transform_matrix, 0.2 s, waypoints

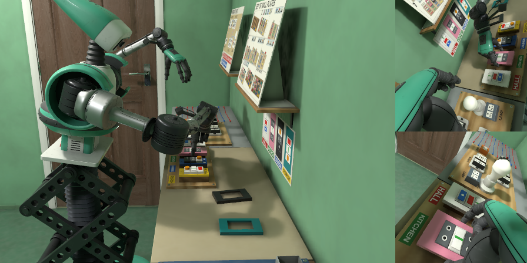R 395 110 54, -20 1 -98, 1 100 0, 46, tips 16 5 124, 15 88 125, 6 45 64, -10 42 57, -22 41 52. L 320 369 302, 2 0 -100, -71 70 -1, 96, tips 15 12 123, 21 -106 124, 4 -106 125, -13 -107 122, -28 -104 102. Base. Camera 369 -1270 546, 3 96 -29, 100 -3 0
right matrix: -0.981 0.008 -0.195 0.395 0.007 1.000 0.006 0.110 0.195 0.005 -0.981 0.054; gripper: 0.046; thumb: 0.016 0.005 0.124; index: 0.015 0.088 0.125; middle: 0.006 0.045 0.064; ring: -0.010 0.042 0.057; little: -0.022 0.041 0.052
left matrix: -0.703 -0.711 0.020 0.320 -0.711 0.703 0.005 0.369 -0.017 -0.011 -1.000 0.302; gripper: 0.096; thumb: 0.015 0.012 0.123; index: 0.021 -0.106 0.124; middle: 0.004 -0.106 0.125; ring: -0.013 -0.107 0.122; little: -0.028 -0.104 0.102
base: 0.000 0.000 0.000

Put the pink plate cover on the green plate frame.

right matrix: -0.981 0.008 -0.195 0.395 0.007 1.000 0.007 0.111 0.195 0.005 -0.981 0.058; gripper: 0.049; thumb: 0.016 0.004 0.124; index: 0.015 0.090 0.125; ring: -0.011 0.042 0.057; little: -0.021 0.041 0.052
